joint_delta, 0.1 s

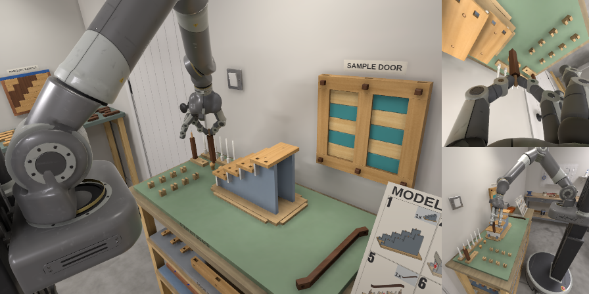R joints 3 41 48 106 -46 34 -86, 546 382 260, 16 33 -93, -77 63 9, 2, tips 0 -14 175, 30 96 176, 0 12 177, -30 100 175. Torso joints 880. Base. Camera 93 -557 647, 43 81 -41, 86 -50 -11

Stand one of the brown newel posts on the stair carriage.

R568469533546524500468498t500510496i500500500m500484493r500501500 B500500500
